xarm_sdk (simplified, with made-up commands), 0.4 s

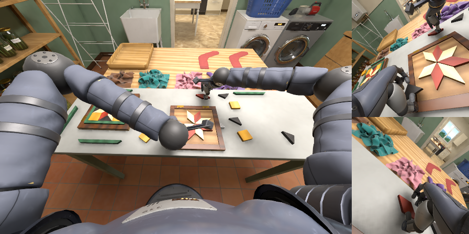R 632 -228 19, 1 1 -100, 100 -2 1, 24, tips 17 20 106, 16 74 108, 6 44 74, -10 40 66, -22 40 59. L 367 -26 55, 1 -5 -100, -99 -14 0, 17, tips 17 -24 107, 17 -68 108, 6 -45 63, -10 -43 56, -22 -42 51. Camera 124 -8 502, 60 -6 -80, -11 -99 0
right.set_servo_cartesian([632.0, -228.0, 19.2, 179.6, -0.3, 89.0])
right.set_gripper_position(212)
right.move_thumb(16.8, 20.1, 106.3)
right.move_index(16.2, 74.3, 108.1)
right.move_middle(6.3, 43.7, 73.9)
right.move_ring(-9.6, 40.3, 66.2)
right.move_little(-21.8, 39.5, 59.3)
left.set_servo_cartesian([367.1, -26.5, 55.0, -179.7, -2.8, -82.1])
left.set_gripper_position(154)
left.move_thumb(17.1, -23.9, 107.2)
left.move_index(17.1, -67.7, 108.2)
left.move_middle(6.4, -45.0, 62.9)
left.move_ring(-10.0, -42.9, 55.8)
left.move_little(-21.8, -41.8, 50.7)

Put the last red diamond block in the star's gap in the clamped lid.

right.set_servo_cartesian([632.1, -227.9, 19.9, 179.6, -0.3, 89.0])
right.set_gripper_position(214)
right.move_index(16.4, 73.6, 108.1)
right.move_ring(-9.6, 40.4, 65.9)
right.move_little(-21.7, 39.5, 59.3)
left.set_servo_cartesian([357.9, -112.6, 44.7, -180.0, -3.6, -95.6])
left.set_gripper_position(17)
left.move_thumb(17.1, -30.7, 104.7)
left.move_index(18.2, -60.3, 105.4)
left.move_middle(6.4, -44.3, 62.9)
left.move_ring(-10.2, -43.2, 55.7)
left.move_little(-21.1, -41.0, 51.2)
